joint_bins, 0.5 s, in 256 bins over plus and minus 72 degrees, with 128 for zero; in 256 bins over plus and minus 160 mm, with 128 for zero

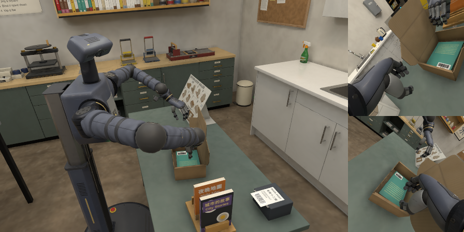R joints 102 45 -127 102 -39 34 107, 472 -117 954, 1 10 -99, -3 99 10, 35, tips 16 26 123, 21 74 125, 4 77 125, -12 80 122, -27 82 109. L joints 72 75 -90 127 53 -36 32, 471 217 978, 14 -10 -98, -81 56 -18, 36, tips 15 -22 124, 21 -72 125, 4 -72 125, -13 -73 122, -27 -75 109. Torso joints 748. Base. Camera 348 -1026 1664, 6 88 -47, 99 -10 -6

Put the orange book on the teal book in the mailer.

142 146 131 121 129 164 116 102 128 134 128 128 126 128 128 127 128 128 126 128 128 126 128 128 128 128 128 128 128 128 94 128 128 128 128 128 128 128 128 128 128 128 128 128 128 128 128 128 128 128
